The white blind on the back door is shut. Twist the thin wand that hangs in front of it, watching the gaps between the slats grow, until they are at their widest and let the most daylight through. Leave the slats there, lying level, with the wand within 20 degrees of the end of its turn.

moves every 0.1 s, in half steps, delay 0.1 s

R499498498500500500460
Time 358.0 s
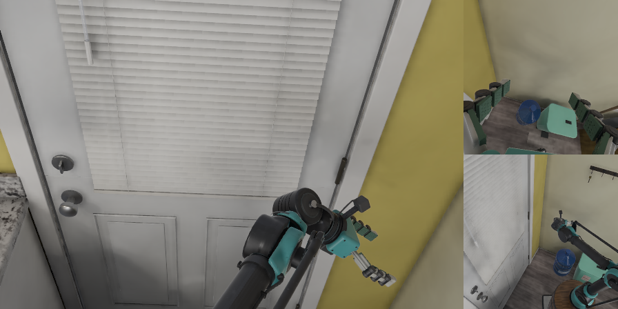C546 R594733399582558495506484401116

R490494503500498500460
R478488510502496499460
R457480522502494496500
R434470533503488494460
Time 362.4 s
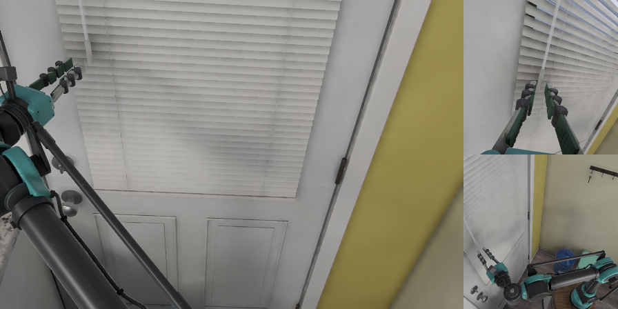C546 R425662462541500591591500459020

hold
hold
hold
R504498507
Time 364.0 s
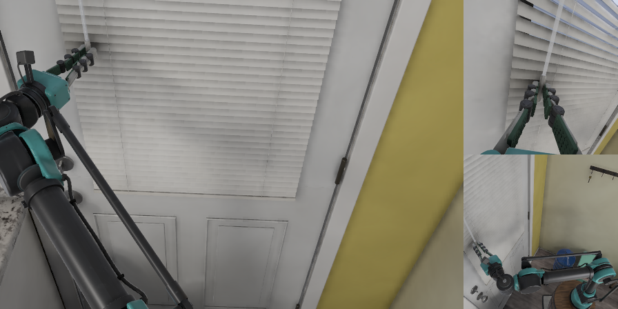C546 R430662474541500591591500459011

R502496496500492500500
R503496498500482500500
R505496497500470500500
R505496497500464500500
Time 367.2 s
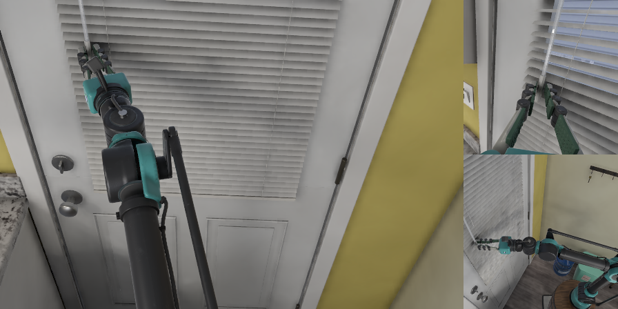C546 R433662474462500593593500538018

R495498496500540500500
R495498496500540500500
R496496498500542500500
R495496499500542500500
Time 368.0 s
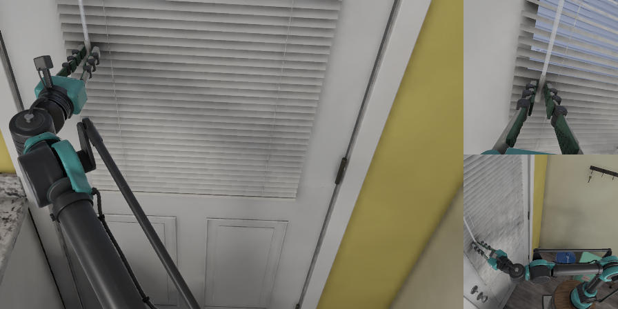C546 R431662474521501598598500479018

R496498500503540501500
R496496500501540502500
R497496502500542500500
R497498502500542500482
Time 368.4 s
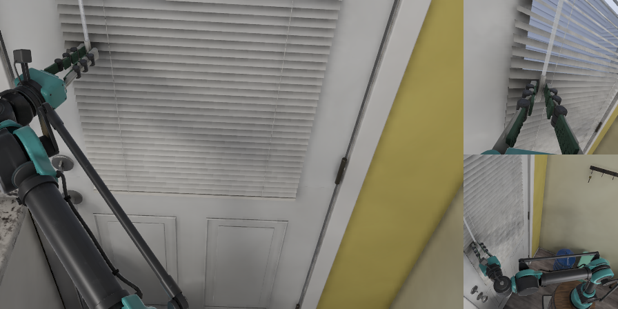C546 R430662474549500587587500451018

R498498501500536500500
R500498500500528500500
R502498499502516499500
hold
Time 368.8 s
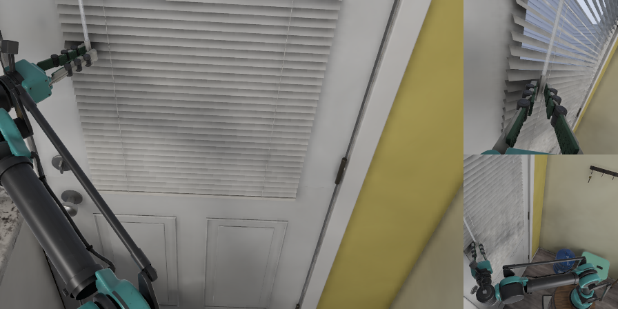C546 R430662474568500574574500432015

R502496496500494500500
R502496496500484500500
R504496495500472500500
R504496495500464500500
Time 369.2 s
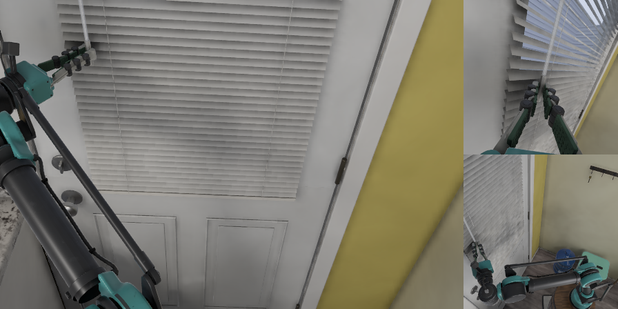C546 R430662474562500578578500438011

R506496494500462500500
R504496495500464500500
R505496497500464500500
R505496497500462500500
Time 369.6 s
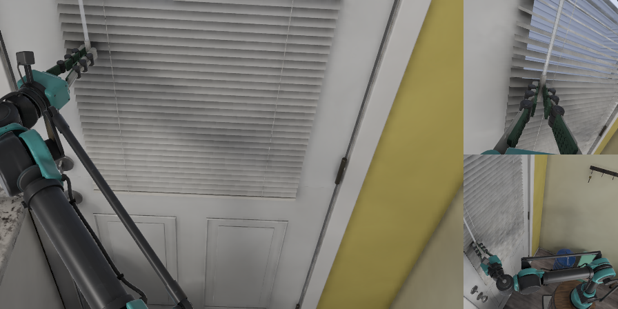C546 R430662474538500592592500462011

R505496497500462500500
R505496497500462500500
R505496497500462500500
R505496497500464500500
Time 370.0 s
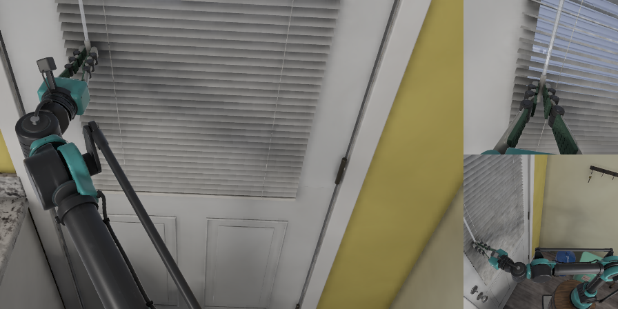C546 R431662474509500600600500491011

R504496500500464500500
R504496500500464500500
R504496500500462500500
R504496500500464500500
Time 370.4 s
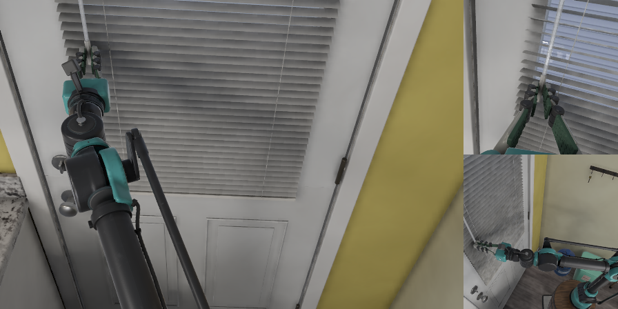C546 R432662474481500598598500519011

R504496500500464500500
R503496501500464500500
R503496501500464500500
R503496501500464500500
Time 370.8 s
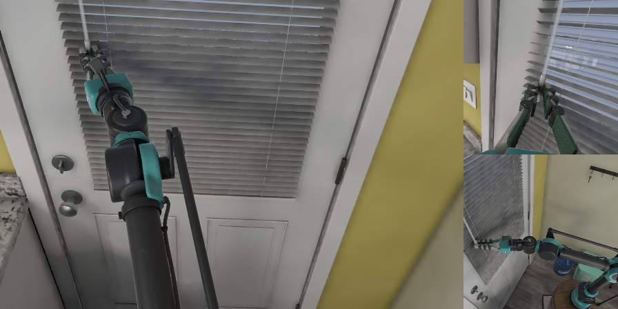C546 R433662474453500588588500547011

R503496501500464500500
R502496503500462500500
R502496503500462500500
R500496504500464500500
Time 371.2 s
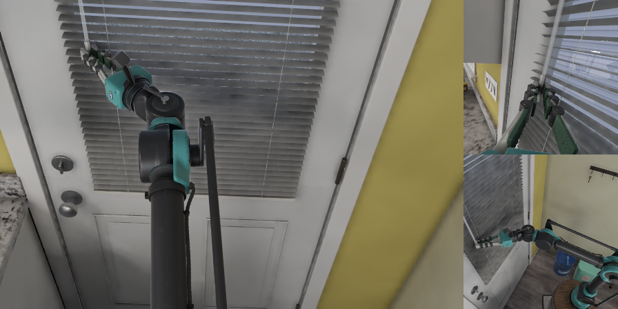C546 R434662474430501571571500570011

R500496504501472502500
R499496503501480502510
R498496501501490502507
hold
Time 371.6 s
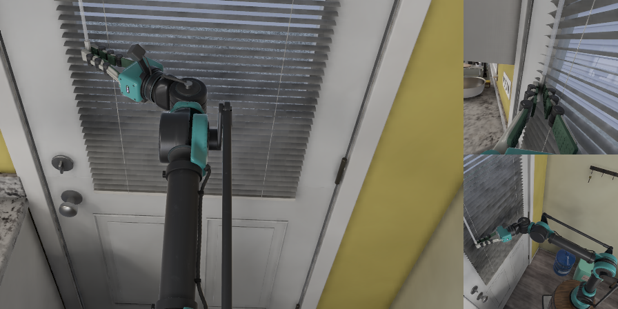C546 R434662475417501556556500583011

hold
hold
R501496497500500500500
hold
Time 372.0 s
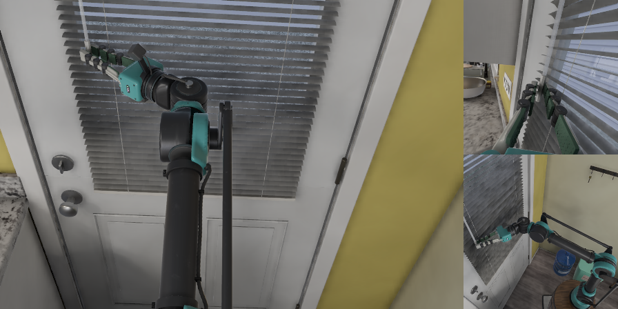C546 R434662475417500556556500583018

hold
R499498498
hold
hold
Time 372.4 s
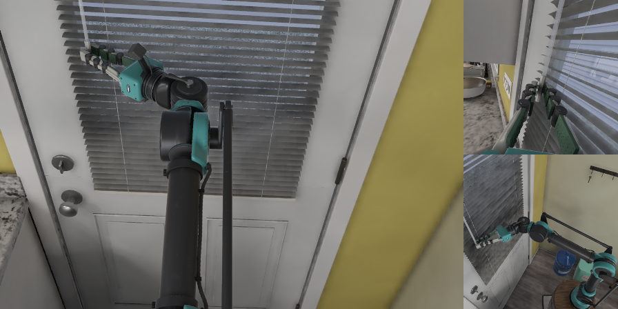C546 R434662475417500556556500583017

hold
R508498491
R520498482500500500532
R533496465
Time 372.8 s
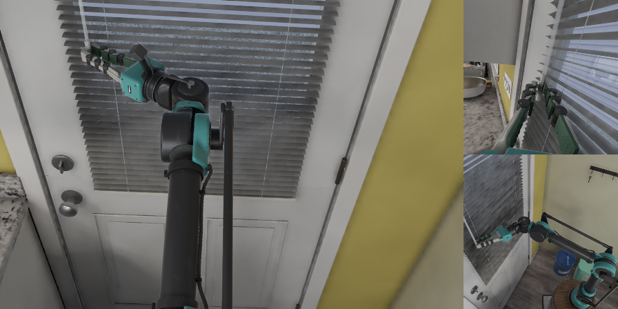C546 R436662474417500556556500583018

R542496448
R542496432
R534496430
R521498444
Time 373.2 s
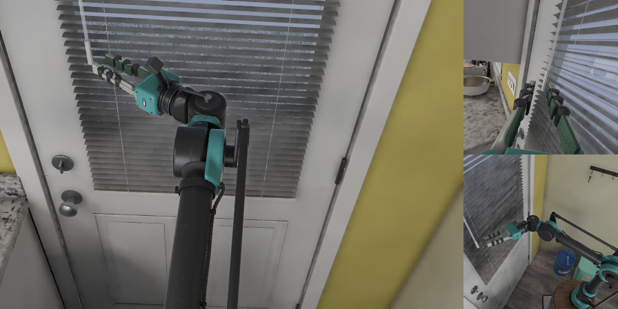C546 R444662463417500556556500583031

R510498462
R504498482
hold
R499498498
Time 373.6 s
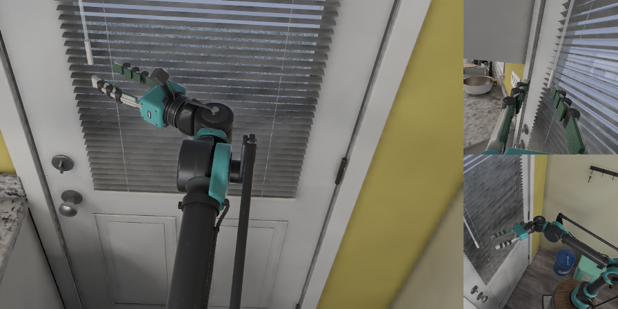C546 R447662457417500556556500583050

hold
hold
hold
hold
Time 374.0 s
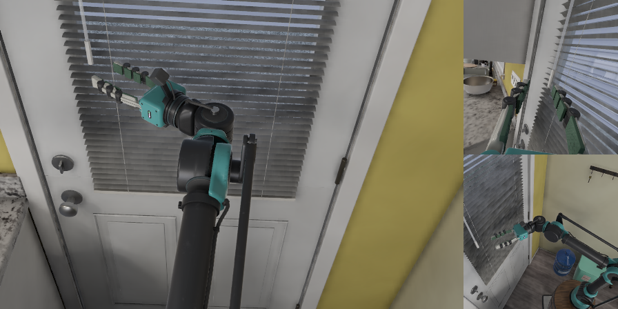C546 R447662456417500556556500583050

R497498499
hold
hold
hold
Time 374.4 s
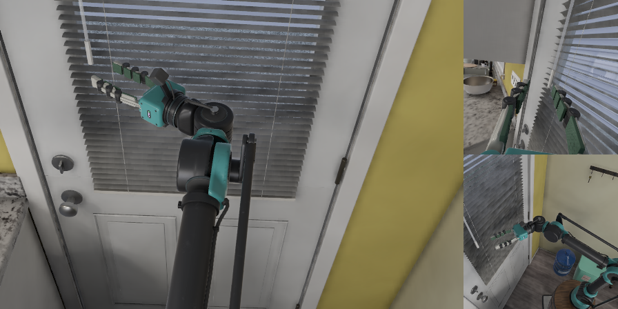C546 R446662457417500556556500583050

hold
hold
hold
hold
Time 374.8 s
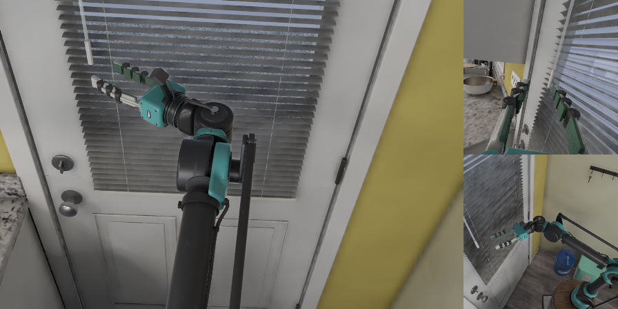C546 R446662457417500556556500583050

hold
hold
hold
hold
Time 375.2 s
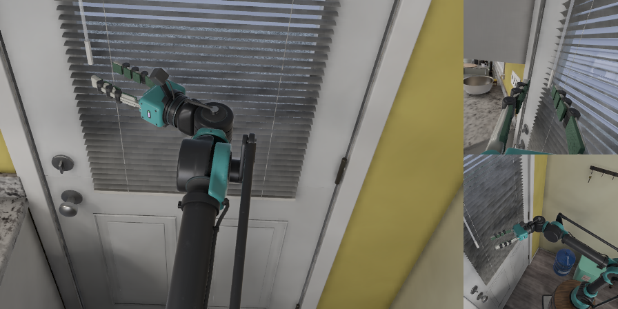C546 R446662457417500556556500583050

hold
hold
hold
hold
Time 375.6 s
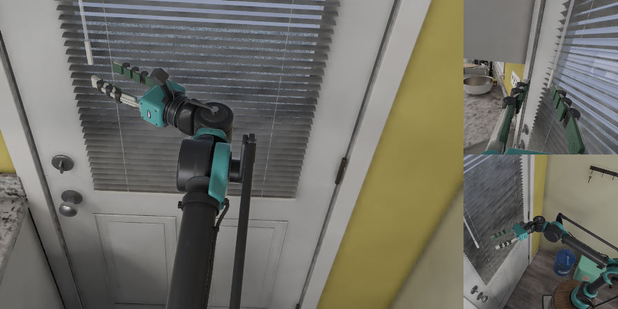C546 R446662457417500556556500583050

done
